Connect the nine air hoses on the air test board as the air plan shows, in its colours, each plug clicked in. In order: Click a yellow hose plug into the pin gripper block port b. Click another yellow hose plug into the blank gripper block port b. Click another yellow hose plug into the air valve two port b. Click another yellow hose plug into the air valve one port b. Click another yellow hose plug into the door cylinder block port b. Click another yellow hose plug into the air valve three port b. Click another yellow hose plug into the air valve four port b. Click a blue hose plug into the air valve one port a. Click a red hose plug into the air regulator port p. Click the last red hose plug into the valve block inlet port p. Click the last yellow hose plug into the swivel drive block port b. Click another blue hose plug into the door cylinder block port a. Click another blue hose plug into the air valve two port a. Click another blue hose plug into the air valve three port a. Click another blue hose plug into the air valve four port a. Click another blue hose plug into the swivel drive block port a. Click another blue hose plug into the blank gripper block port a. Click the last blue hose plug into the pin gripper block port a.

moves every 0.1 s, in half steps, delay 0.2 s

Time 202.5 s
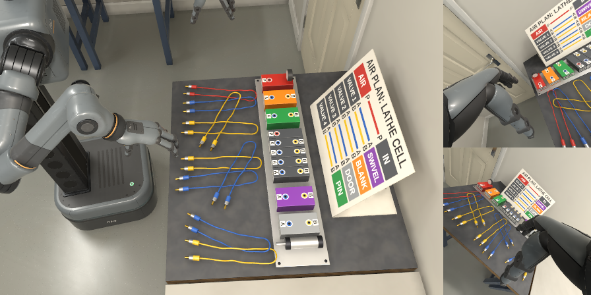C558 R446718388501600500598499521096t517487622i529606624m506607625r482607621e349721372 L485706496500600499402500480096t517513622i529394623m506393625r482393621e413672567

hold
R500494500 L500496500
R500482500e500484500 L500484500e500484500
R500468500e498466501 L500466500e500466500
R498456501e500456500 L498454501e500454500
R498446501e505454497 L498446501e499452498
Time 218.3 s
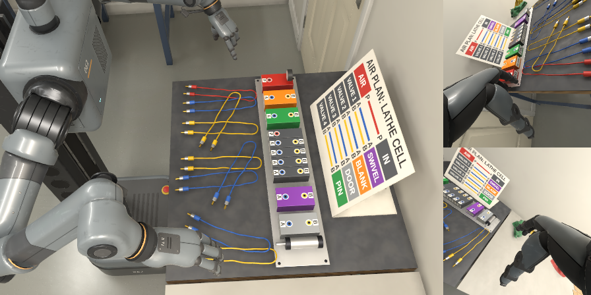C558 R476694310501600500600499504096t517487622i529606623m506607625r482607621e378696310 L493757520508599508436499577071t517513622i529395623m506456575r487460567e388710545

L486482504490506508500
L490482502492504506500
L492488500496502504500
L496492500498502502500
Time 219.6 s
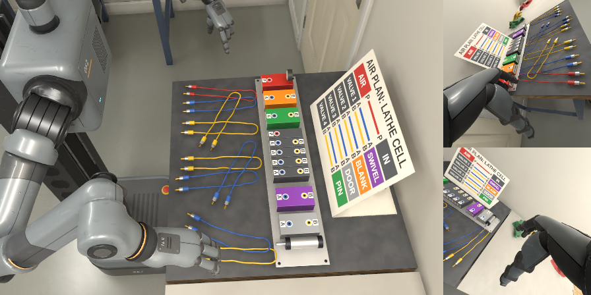C558 R476694310501600500600499504088t517487622i529606624m506578621r484586622e378696310 L489751521500600500440500580071t517513622i529395623m506456575r487460567e388708546

Rr500491472
Rm500498493
Rm500499495r500500495
R502506504500496500500t500505501i499490501 Lt500495501i499510501
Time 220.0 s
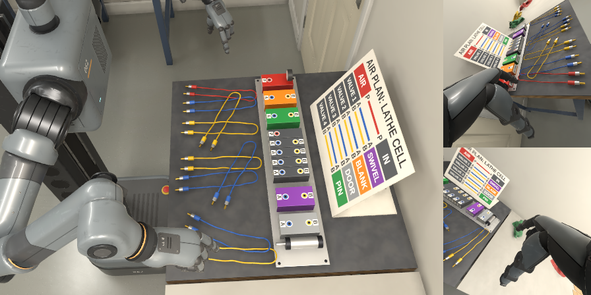C558 R476694310501600500600499504071t517487622i529605624m506544579r487540571e378696310 L489751521500600500440500580071t517513622i529395623m506456575r487460567e388708546

R506518512500490500500t500510502i499485501 L502500500500498500500t500490502i499516501
R511534522500484500500t500510501i499485497 Lt500490501i499516497
R515550532500478500500t500512500i499488493 Lt500488499i499512492
R519560539500472500500t500511494 Lt500489494i500506493
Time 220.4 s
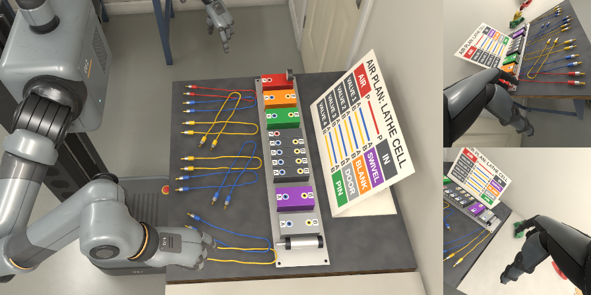C558 R477697311501600500600499509058t517494623i528593625m506544575r487540567e378698310 L489751521500600500439500579058t517506623i528407625m506456575r487460567e388708546

R523568543500466500500t500511495i500497499 Lt500489496i500503499
R524572545500464500500t500514501i499488497m500500498r500500498 Lt500487501i499511497m500500498r500499498
R524572545500466500500t500499501i500500499m500500501r500500499 Lt500501501i500500499m500501500r500499500
R524572547500466500500t500499496m500500501 Lt500501495
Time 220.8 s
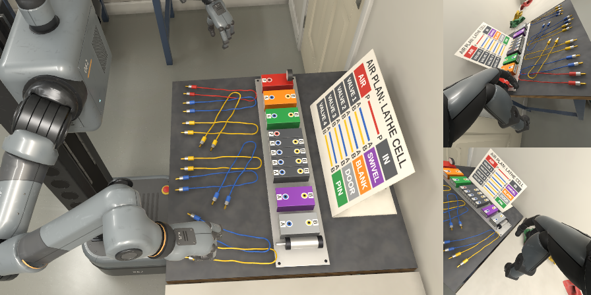C558 R482710320500600500595500531039t517508619i527584619m506544575r487540567e378700311 L489751521500600500439500579040t517492619i527417619m506456575r487460567e388708546

R524570547502466500500t500504497i500499501m500500499r500500499 Lt500497498i500500501m500500499r500500499
R524570545502466500500t500497498i500503500m500501500r500500501 Lt500503498i500497500m500499500r500501500
R524570545500466498500t500499500i500499499m500500499 Lt500501498
R524572547500464498500t501505499i500495498m500500498r500500499 Lt500504497m500500501r500500501
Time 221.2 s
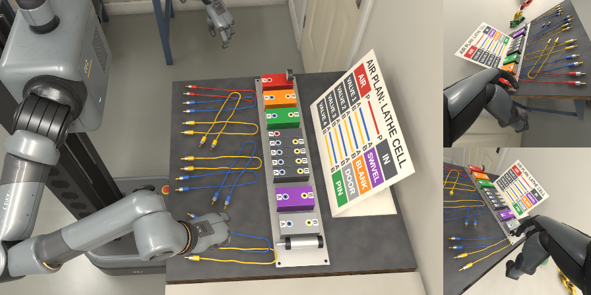C558 R487726330500600500584500554033t517512619i527580618m506544574r487540566e383702311 L489751521500600500439500579034t517489619i527420617m506456574r487459566e388708546

R524572545500464500500t501514498i499487497m500500497r500500497 Lt500501497
R521566541500468500500t500498498i500503500m500500501r500500501
R519556537502474500500t499493498i501509501r500500502
R515544530502480498500
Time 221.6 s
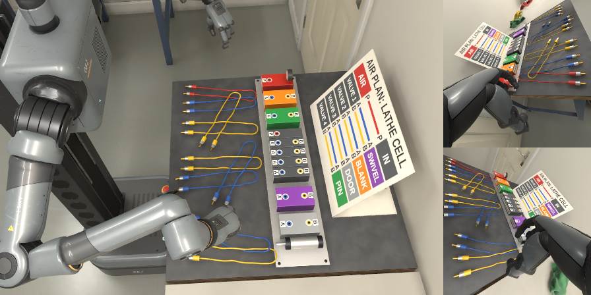C558 R492742340499600499566501575024t518518618i526573615m506544572r487540564e392704310 L489751521500600500439500579039t517492616i527416617m506456575r487460567e388708546

R509530520500484498500t500496499
R504518512500490500500e514498498
R502508506
hold
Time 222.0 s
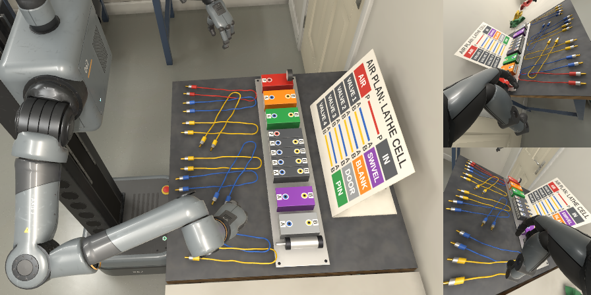C558 R495751345500600500555500584038t517509616i527584617m506544575r487540567e397705310 L489751521500600500439500579039t517492615i527416617m506456575r487460567e388708546

hold
hold
L493504484500506504500t500494493i500505493
L489508466500512508500
L484514449498518512500t500495494i500505494
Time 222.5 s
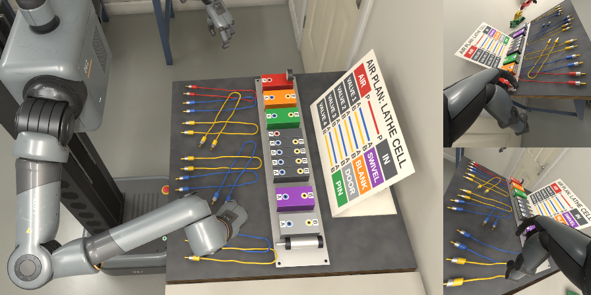C558 R495751346500600500554500584039t517509616i527584617m506544575r487540567e397705310 L489751521500600500440500580039t517492615i527416617m506456575r487460567e389708546

L480518433499524516500t500499500i500501500
L475520423499528520500t500495500i500505499m500500499r500500499
L473522419499528520500t500498499i500502499m500501500r500501500
L471522415499530520500t500497499i500503499m500500499r500500499
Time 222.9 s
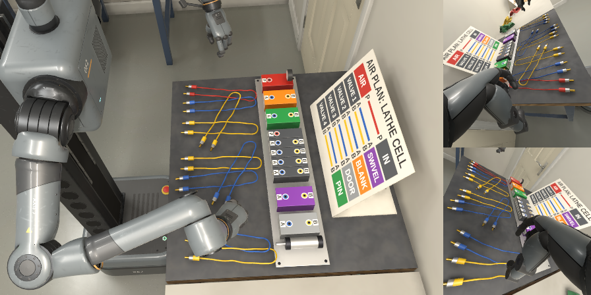C558 R495751346500600500554500584039t517509616i527584617m506544575r487540567e397705310 L485755508489599500453494588030t517486609i527422610m506456575r487460567e395709547

L471520415497530520500t500491497i499508497m500500497r500500497
L473520415497528520500t500501499i500499500m500500501r500500501
L473522415499528520500r500500501
L473522415499530520500m500500502r500500502
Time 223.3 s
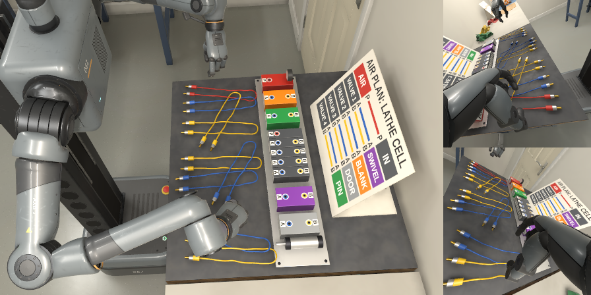C558 R495751346500600500554500584039t517509616i527584617m506544575r487540567e397705310 L478759490475597503475490596020t517479607i526429608m506456573r487460565e406712544

L471524415497530520500
L471530417497530520500
L473536423499528520500
L480540437498518514500
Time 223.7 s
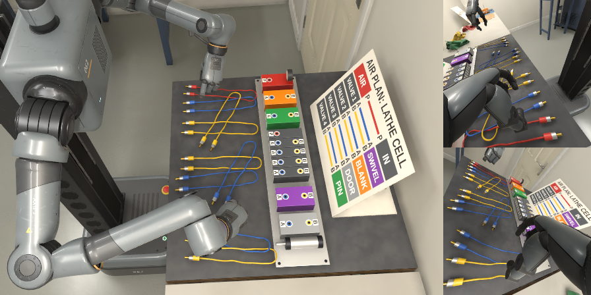C558 R495751346500600500554500584039t517509616i527584617m506544575r487540567e397705310 L471765472461592510499489599027t517484607i527424609m506456575r487460567e418718536

L484542453498508506500
L487538468
L491528480
L496514490
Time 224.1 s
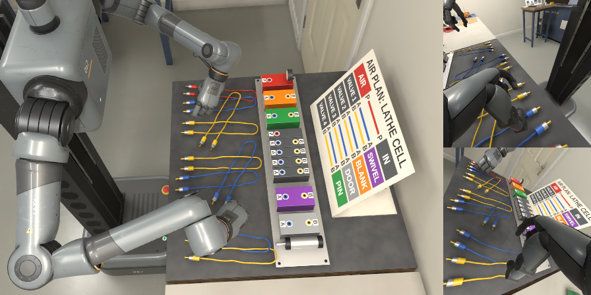C558 R495751346500600500554500584039t517509616i527584617m506544575r487540567e397705310 L467773459455588515512490599027t517484607i527424609m506456575r487460567e424723529

hold
hold
hold
L504506498502488506500t500497500i500503500
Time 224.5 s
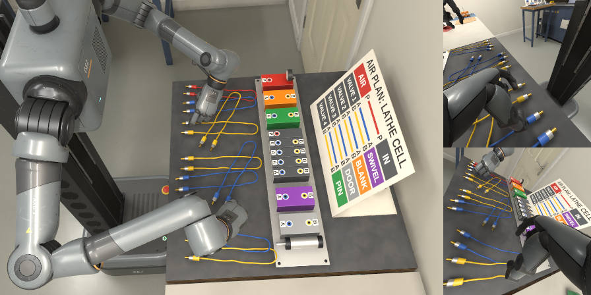C558 R495751346500600500554500584039t517509616i527584617m506544575r487540567e397705310 L466776457455588514512490599027t517484607i527424609m506456575r487460567e423724528

L508512496504478510500t500495500i500505500
L510516492504484512500i500505500
L512518490502494512500t500496500i500505500
L512520492502500510500i500505500
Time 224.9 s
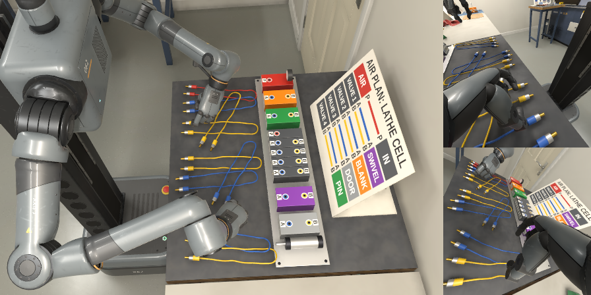C558 R495751346500600500554500584039t517509616i527584617m506544575r487540567e397705310 L467778456448585511502488599021t517480607i526428609m506456575r487460567e424725526

L510522494502500506500t500498500
L504520496t500498500
L498516496t500497500
L492510498498500496500t500500499i500502499
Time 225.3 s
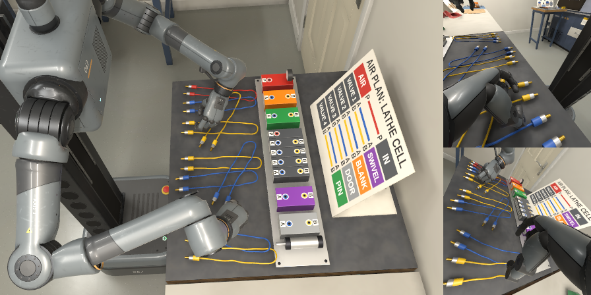C558 R495751346500600500554500584039t517509616i527584617m506544575r487540567e397705310 L469783455444582512503487599016t518477607i526433609m506456575r487460567e427726522

L488506500498500492500t500497499i499506498m500500498r500500498
L484504501498500488500t500501500i500501500m500499500r500500501
L480502501498500488500t500497500i500502500m500500499r500500499
L480498501498500490500t499500501i500496501m500500501r500500501
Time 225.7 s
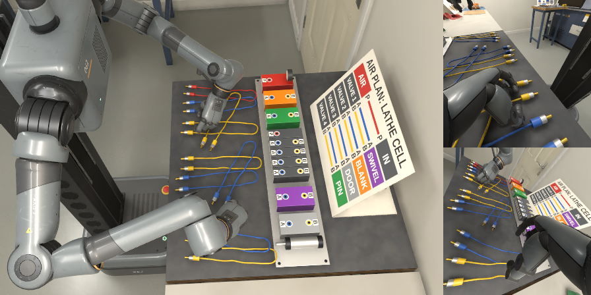C558 R495751346500600500554500584039t517509616i527584617m506544575r487540567e397705310 L467784454448585511502488599012t518475607i525437608m506456574r487460566e424727524

L484498501498502490500t500500501r500500501
L488500498r500500501
L492500500
hold
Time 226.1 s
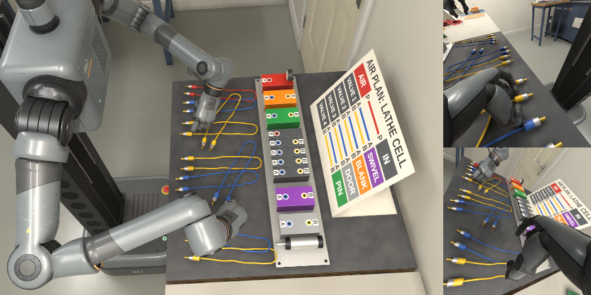C558 R495751346500600500554500584039t517509616i527584617m506544575r487540567e397705310 L463784454454588510502490599013t517474608i526433609m506456575r487460567e419726527

hold
hold
hold
hold
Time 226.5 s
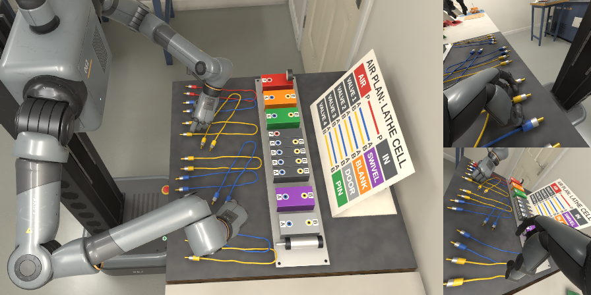C558 R495751346500600500554500584039t517509616i527584617m506544575r487540567e397705310 L463784454454588510502490599014t518475608i526433609m506456575r487460567e419726527

hold
hold
hold
hold
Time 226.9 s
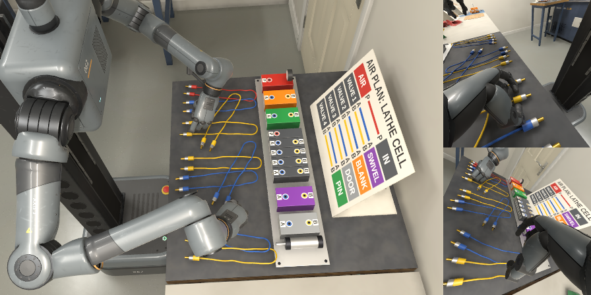C558 R495751346500600500554500584039t517509616i527584617m506544575r487540567e397705310 L463784454454588510502490599014t518475608i526433609m506456575r487460567e419726527

hold
hold
hold
Lt500499500
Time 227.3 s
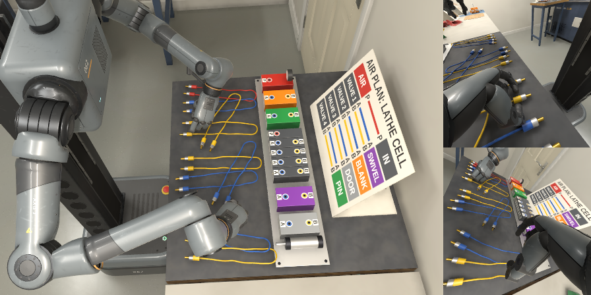C558 R495751346500600500554500584039t517509616i527584617m506544575r487540567e397705310 L463784454454588510502490599014t518475608i526433609m506456575r487460567e419726527

L502502498500498500500t500496499i500503499m500500499r500500499
L504502498t500497500i500503500m500500501r500500499
L502504498t500496499i500504499m500500499
L500504500t501492497i500507497m500500497r500500497
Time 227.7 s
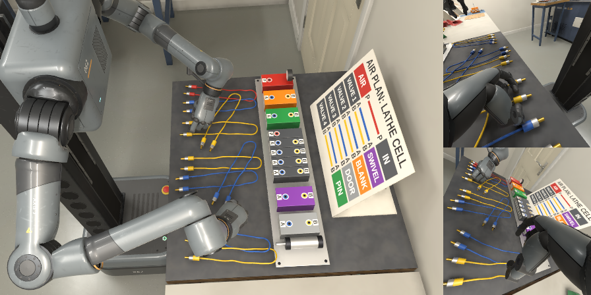C558 R495751346500600500554500584039t517509616i527584617m506544575r487540567e397705310 L463784454454588510501490599010t518472607i526435608m506456574r487460566e419727527

L500506500t501490496i499508496
L500508500t499503501i500498502m500500501r500500501
L500500500t499506502i500495503m500500503
Lt499507503i501494503
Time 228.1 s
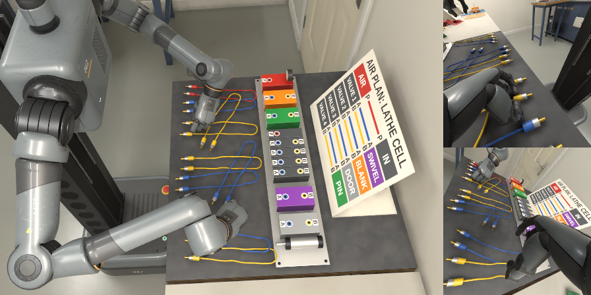C558 R495751346500600500554500584039t517509616i527584617m506544575r487540567e397705310 L463786454454588509501490599002t518466605i525440606m506456572r487460564e419727526

Lt500503501i500497501
Li500499500
hold
Li500501500
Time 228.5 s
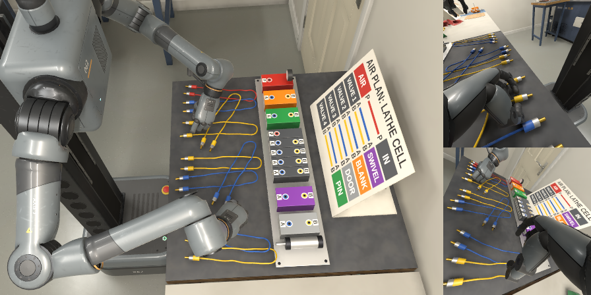C558 R495751346500600500554500584039t517509616i527584617m506544575r487540567e397705310 L463785454454588509501490599011t517472608i526435609m506456575r487460566e419727526

hold
hold
hold
hold
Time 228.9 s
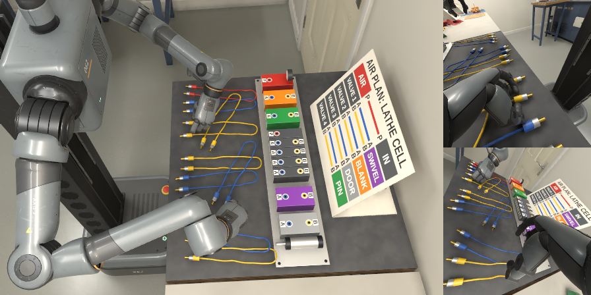C558 R495751346500600500554500584039t517509616i527584617m506544575r487540567e397705310 L463785454454588510501490599010t517473608i526436609m506456575r487460566e419727526

Li500501500
L500496500t500495500i500505500
L500494500
Li500505500
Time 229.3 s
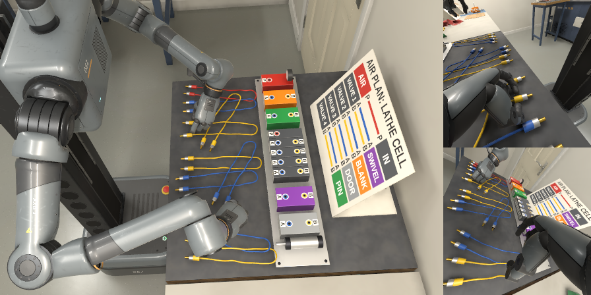C558 R495751346500600500554500584039t517509616i527584617m506544575r487540567e397705310 L463785454454588509501490599009t517472608i525437609m506456575r487460566e419727526

Li500505500
Lt500499500i500505500
Lt500498500i500506500
Lt501497498i500504497
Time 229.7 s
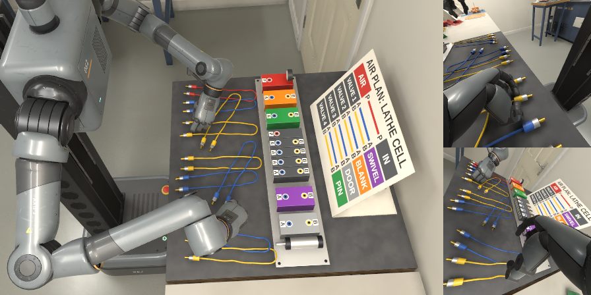C558 R495751346500600500554500584039t517509616i527584617m506544575r487540567e397705310 L463785454454588509501490599002t517468608i525443610m506456575r487460566e419727527

Lt502488494i499511492m500500497r500500498
Lt504480488i499518485r500500497
Lt504478487i499520484m500500497
Lt504478488i498521485m500500497r500500497
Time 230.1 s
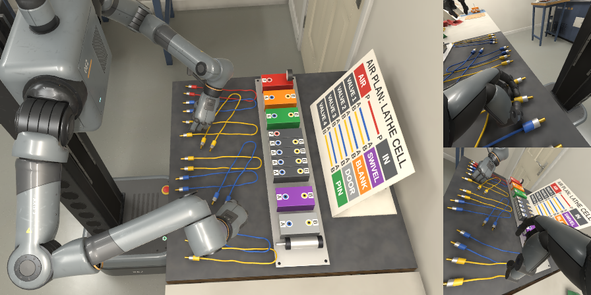C558 R495751346500600500554500584039t517509616i527584617m506544575r487540567e397705310 L464785454454588510501490599001t517468608i525444609m506456573r487460565e419727527

Lt503482491i498517489m500500497r500500497
Lt503487494i499513492m500500497
Lt503489495i499511493m500500497r500500497
Lm500500497
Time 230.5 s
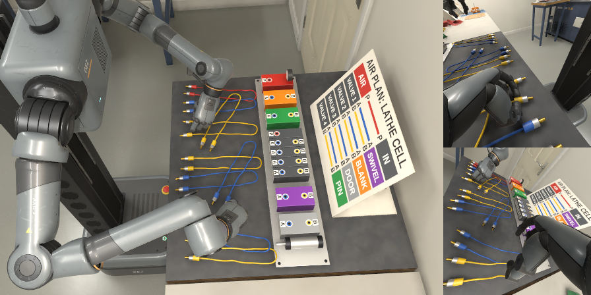C558 R495751346500600500554500584039t517509616i527584617m506544575r487540567e397705310 L463785454454588509501490599001t516467608i525444610m506456569r487460561e419727527

Lm500500497r500499497
Lt502491496i500509495r500500498
Lt501497499i500503499m500500501r500500501
Lt500501500i500499500m500500502
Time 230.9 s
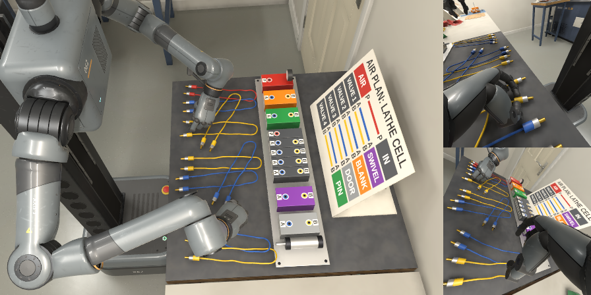C558 R495751346500600500554500584039t517509616i527584617m506544575r487540567e397705310 L464785454454588510501490599001t517467608i525444610m506456566r487459558e419727527

Lt500502500
Lt500503500i500498500
Lt500503500i500497500
Lt500505500i501493500m500500501r500500501
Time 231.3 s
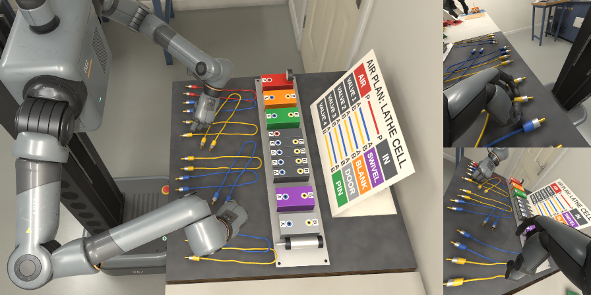C558 R495751346500600500554500584039t517509616i527584617m506544575r487540567e397705310 L464785454454588510501490599003t517469608i525443610m506456568r487460560e419727527

Lt500502500m500500504r500500504
Lt501500500i500496499m500500505r500500505
Li500499499m500500505r500500505
hold
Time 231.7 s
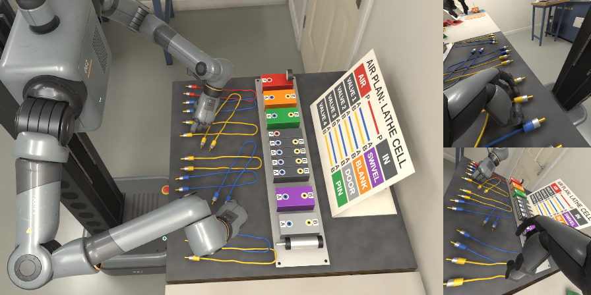C558 R495751346500600500554500584039t517509616i527584617m506544575r487540567e397705310 L463785454454588510501490599009t517472608i525437610m506456571r487460563e419727527

Lt500499500m500500502
Lr500500501
L498500500m500500501
L498502500
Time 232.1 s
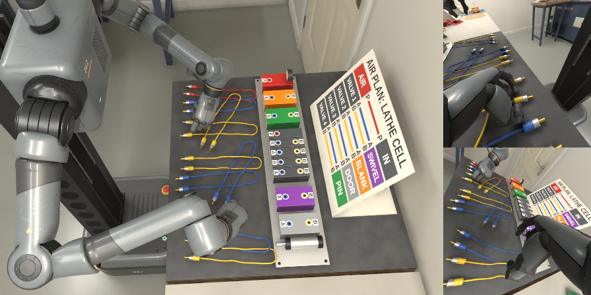C558 R495751346500600500554500584039t517509616i527584617m506544575r487540567e397705310 L463785454454588510501490599008t517471608i525437609m506456574r487460566e419727527

hold
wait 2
Lt500496500i500505500
hold
Lt500496500i500505500
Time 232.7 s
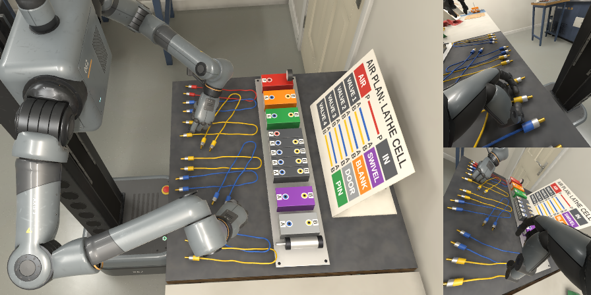C558 R495751346500600500554500584039t517509616i527584617m506544575r487540567e397705310 L463785454454588510501490599008t517471608i525437609m506456575r487460567e419727527

Lt500497500i500505500
Li500505500
Lt501498498i500504498
Lt502489494i499511492m500500497r500500498
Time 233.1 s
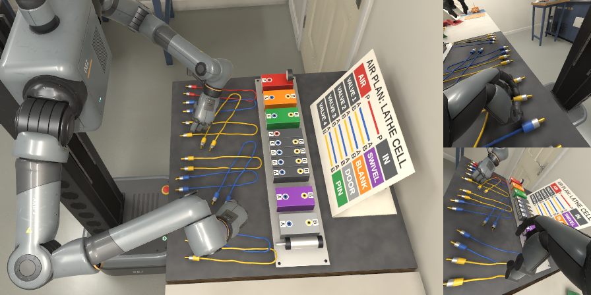C558 R495751346500600500554500584039t517509616i527584617m506544575r487540567e397705310 L463785454454588509501490599001t517467608i525442610m506456575r487460567e419727527

Lt503481489i499518486r500500497
Lt504479488i499519485m500500497
Lt504478488i499520486m500500497r500500497
Lt503483491i499517489m500500497r500500497
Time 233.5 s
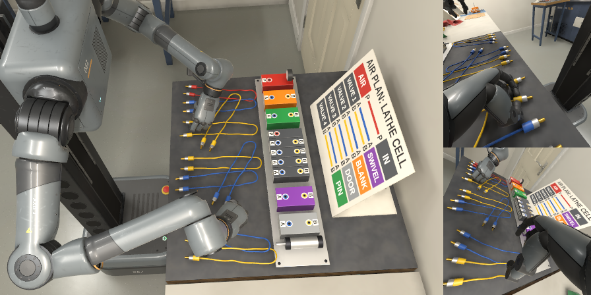C558 R495751346500600500554500584039t517509616i527584617m506544575r487540567e397705310 L463785454454588509501490599001t517467608i525443609m506456572r487460564e419727527

Lt502487494i499513492m500500497
Lt502489495i499511493m500500497r500500497
Lm500500497
Lm500500497r500499497
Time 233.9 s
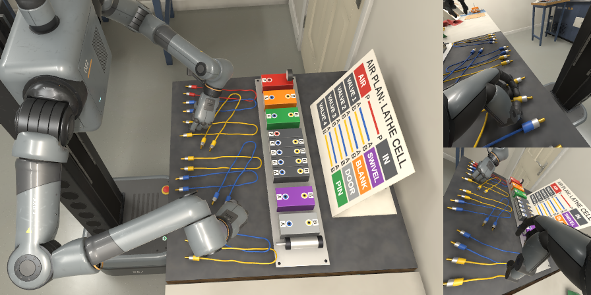C558 R495751346500600500554500584039t517509616i527584617m506544575r487540567e397705310 L463785454454588509501490599001t517467608i525443610m506456569r487460561e419727527

hold
Lm500500497r500499498
hold
hold
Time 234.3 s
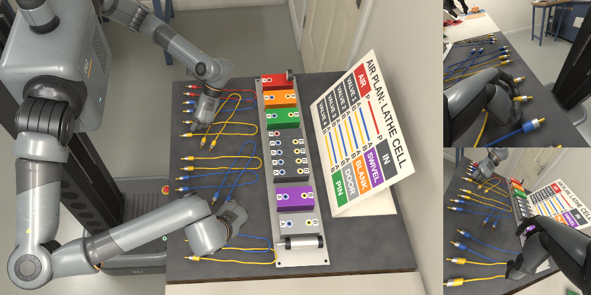C558 R495751346500600500554500584039t517509616i527584617m506544575r487540567e397705310 L463785454454588510501490599001t517467608i525443610m506456565r487459558e419727527

Lm500499499r500499499
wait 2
L502480500
L508460500500498496500
L516446501500496486500
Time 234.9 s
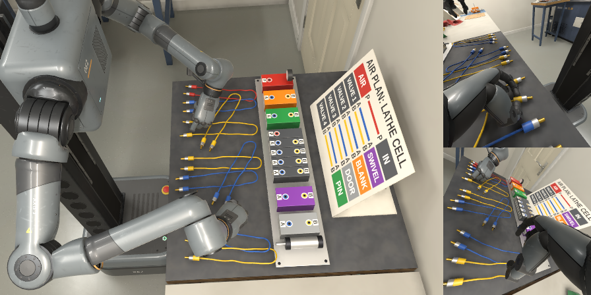C558 R495751346500600500554500584039t517509616i527584617m506544575r487540567e397705310 L463784454454588510501490599001t517467608i525443610m506455563r486458557e419726527

L524440501499494476500
L536438501499492468500
L546442498499492466500t503487493i499514491
L552448500499492464500t502489495i499512493
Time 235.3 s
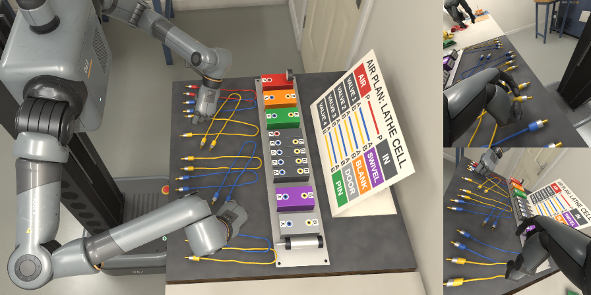C558 R495751346500600500554500584039t517509616i527584617m506544575r487540567e397705310 L468773454466594508496490599001t517467608i525443610m506455563r486458557e417723531

L556454500499490464500
L556458498497490464500
L556462498497492464500
L556468498499492464500t503488494i499513491
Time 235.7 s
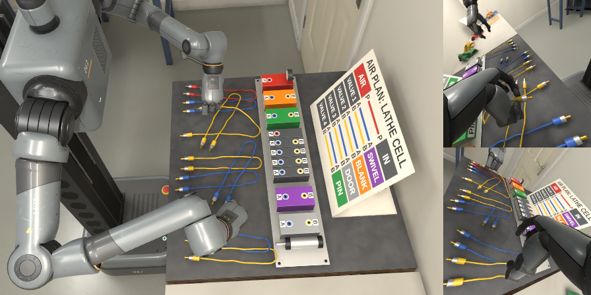C558 R495751346500600500554500584039t517509616i527584617m506544575r487540567e397705310 L481762454491599505487494599001t517467608i525443610m506455563r486458557e417722533

L558470498499490464500i499512492
L558472498499490464500t503487494i499514491
L558476498499492464500t503484492i499516489
L556478498499492464500t504482490i499518487
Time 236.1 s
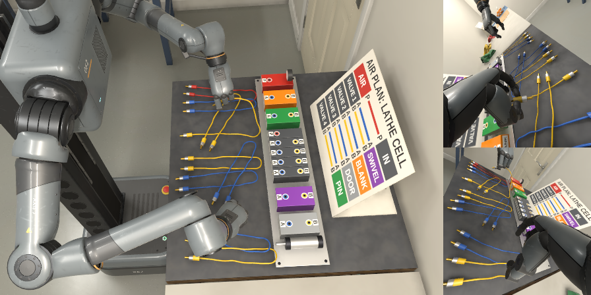C558 R495751346500600500554500584039t517509616i527584617m506544575r487540567e397705310 L494755453518598504479500598001t517467608i525443610m506455563r486457557e417722533

L556480498499490464500t504480489i499519485e489520480
L556482498499490464500t504478487i498521483
L556482498499490462500t505477486i499522482
L554484498499492462500
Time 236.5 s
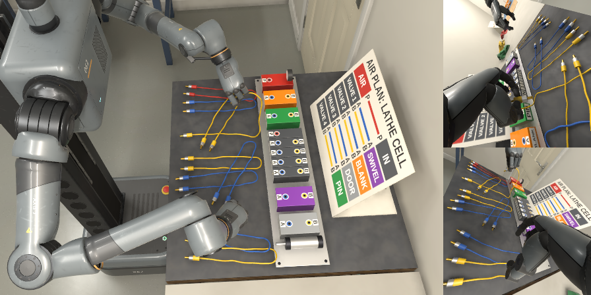C558 R495751346500600500554500584039t517509616i527584617m506544575r487540567e397705310 L508750453542590505473507596001t517467608i525443610m506455563r486457557e416726529

L554486498501492464500
L556488498501490464500
L556490498499490462500
L556494498499490462500
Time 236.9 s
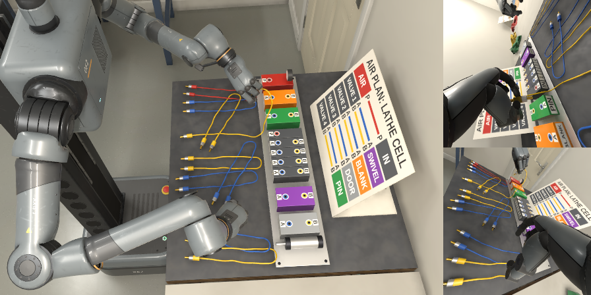C558 R495751346500600500554500584039t517509616i527584617m506544575r487540567e397705310 L521745453565576509470515594001t516466608i525443610m506455563r486457557e415730523

L556496500499490464500
L556500502499492464500
L556508502499492464500
L558526504499494474500
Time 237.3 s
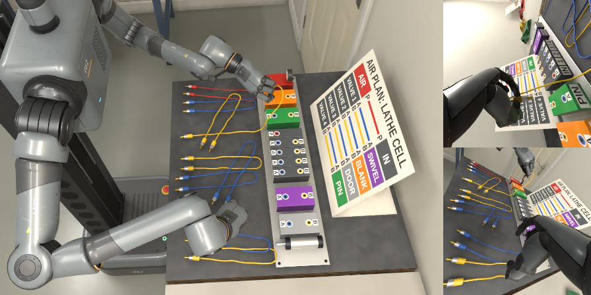C558 R495751346500600500554500584039t517509616i527584617m506544575r487540567e397705310 L534743453582556513468525592001t516466608i525443610m506455563r486457557e413736512

L560540504500496486500
L546550504500498492500
L526554503
L510542504
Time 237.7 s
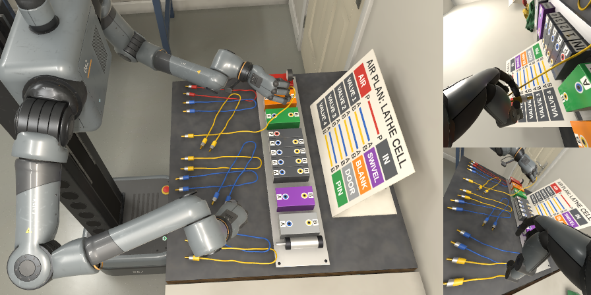C558 R495751346500600500554500584039t517509616i527584617m506544575r487540567e397705310 L547748453589542516470530590001t516466608i525443610m506455563r486457557e416739501

L502526502t504480489i498520486r500499499
L498514500t504484492i499516490m500500499
Lt503488495i499512493
Lt503488494i499513492
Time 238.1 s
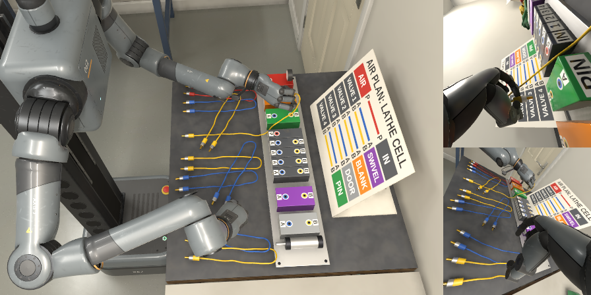C558 R495751346500600500554500584039t517509616i527584617m506544575r487540567e397705310 L549756454590541516470531590001t516466608i525444610m506455563r486457556e416740498

hold
hold
hold
hold
